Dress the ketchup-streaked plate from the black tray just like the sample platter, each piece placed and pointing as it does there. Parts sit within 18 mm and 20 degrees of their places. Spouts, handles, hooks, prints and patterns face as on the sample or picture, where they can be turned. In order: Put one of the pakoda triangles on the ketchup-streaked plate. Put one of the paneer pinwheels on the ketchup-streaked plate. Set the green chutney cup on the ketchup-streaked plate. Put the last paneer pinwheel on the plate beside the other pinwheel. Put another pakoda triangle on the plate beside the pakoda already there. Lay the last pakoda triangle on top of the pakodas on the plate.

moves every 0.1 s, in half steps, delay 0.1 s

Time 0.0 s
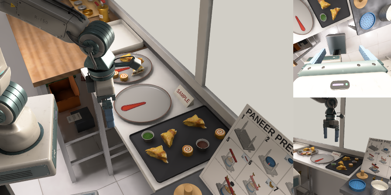C541 R468653415500600499518499402110e388567438

hold
B505500505
B518500518
B535501536
R507502504 B548502550
B552503554
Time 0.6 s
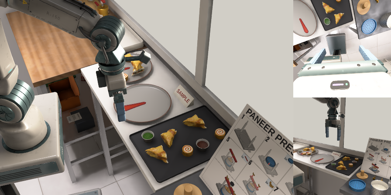C541 R478653423500600499524499403110e394567440

B546502546
B531501531
B513500512
R494498494
hold
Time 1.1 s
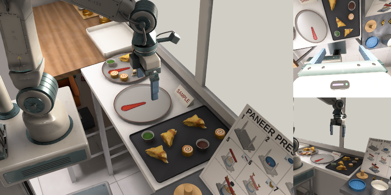C541 R495653440500600499535499406110e412567448

hold
hold
hold
R498500503
R502502522
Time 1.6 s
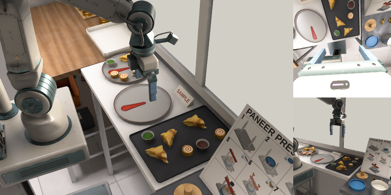C541 R494653440500600499535499406110e412567448

R504504546503500499500
R503508575
R505510597
R505512609
R508512612
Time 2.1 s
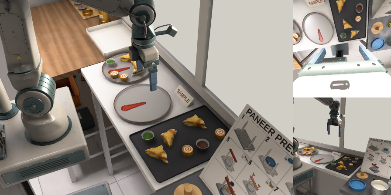C541 R496655459500600500535500406110e414567450

R505512613
R505512613
R506512611
R505512604
R506508584502500501500
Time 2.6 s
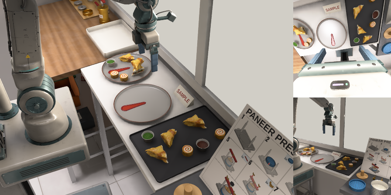C541 R497658484501600500535500406110e420568454

R503506559
R501502531
R500502512500500500500
hold
R501500498
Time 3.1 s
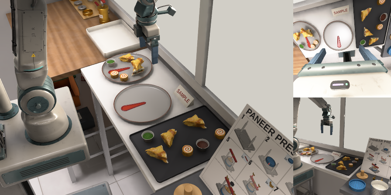C541 R498659495500600500535500406110e425569457

hold
hold
hold
R499500497
hold
hold
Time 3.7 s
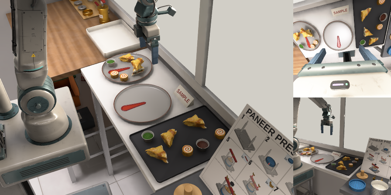C541 R498659495500600500535500406110e425569457

hold
R513512493500500500460
R527528485500502500460
R545550473500510500468
R555564467500518500500
R563572462500524500500
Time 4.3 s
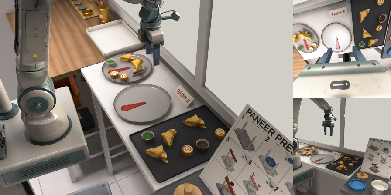C541 R503664492500600500532500405067e430570458

R568574461500528500500
R568576461500532500500
R568574461500532500500
R567574460500532500500
R567574460501532498500
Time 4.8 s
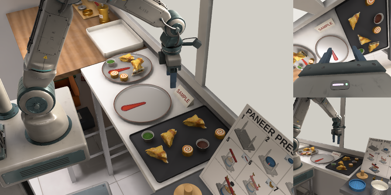C541 R519683482499600500508500400067e449577460

R567576460501532498500
R563578462498530499500
R558578466498526499500
R549576470500522500500
R533564478501514498500
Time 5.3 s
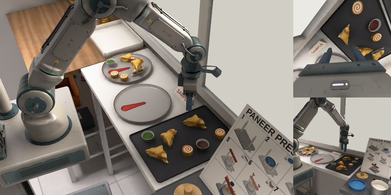C541 R537704472500600500480500402067e470593462

R519550488
R508526498
hold
R500500500
hold
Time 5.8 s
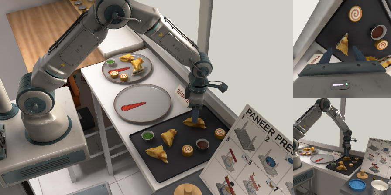C541 R541713470500600500476500403067e475597462

hold
hold
R499512502500500500497
R498526503
R497536505500500500497
R496536502
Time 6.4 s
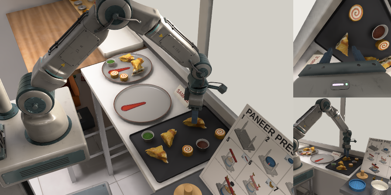C541 R540716470500600500476500403061e476599462

R497530501500500500497
R498522499
R500510500500500500497
hold
hold
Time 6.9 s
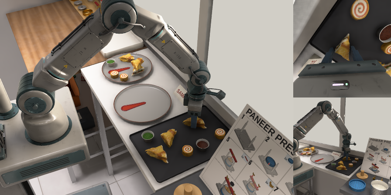C541 R540722470500600500476500403055e478601463

R500500500500500500497
hold
R500500500500500500497
hold
R500500500500500500497
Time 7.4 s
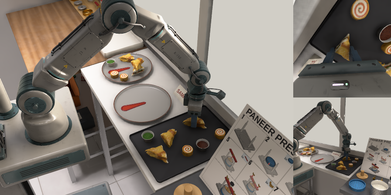C541 R540722470500600500476500403049e478601463

hold
R500500500500500500497
hold
R501498498
R501494498
R500480500500500500497
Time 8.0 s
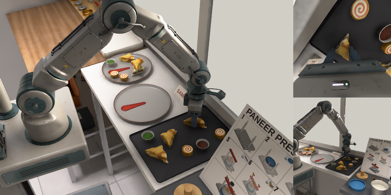C541 R540722470500600500476500403046e478601462

R500458500
R500444500
R500442500
R499458502500500500497
hold
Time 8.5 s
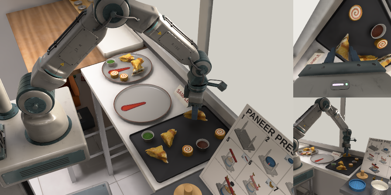C541 R540711470500600500476500403044e474596462

R500496500
hold
hold
R485500514500500500497
R469500531
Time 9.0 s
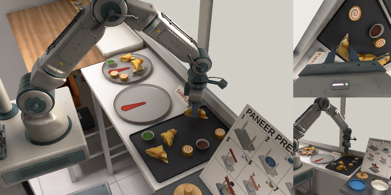C541 R539709471500600500476500403042e472595462

R445498552500502500500
R432498563
R425500572500504500500
R421500575499504502500
R420500577499506502497
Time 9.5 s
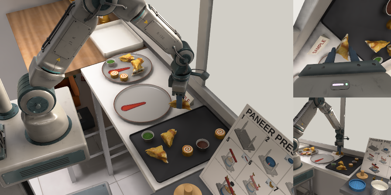C541 R523710487500600500474500403041e463589470

R420498577
R420500577500504500500
R421500575500506500500
R421502575
R423504576502504501500
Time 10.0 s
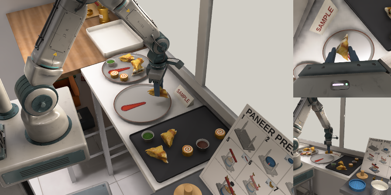C541 R503710506501600500470500405040e452584480

R428516570
R440532558500502500500
R462546534
R483550513
R497540501
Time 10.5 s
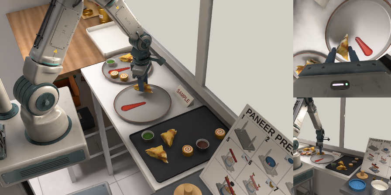C541 R490717518501600500468500405040e449586488

R500526500
R500512500500500500497
hold
hold
hold
hold
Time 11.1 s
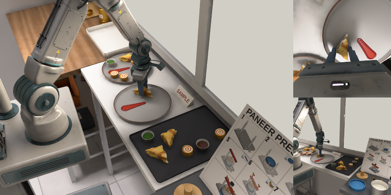C541 R490722518500600500468500405039e452589491

R500500500500500500521
hold
hold
hold
R501488498
R505470496
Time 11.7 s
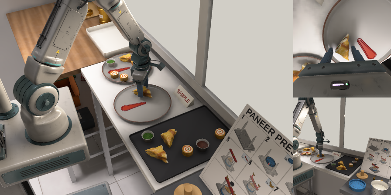C541 R490722519500600500468500405060e452589491

R521458480500500500497
R547460458499498497500
R570472436498494492497
R582486424496490486500
R585494422497488485500
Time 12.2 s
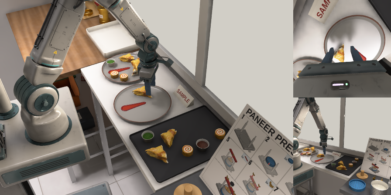C541 R503713507505600499472500404054e452585483

R586498420495488484500
R586500420495486484500
R586500420495486484500
R588500421497486485500
R588500421497486485500
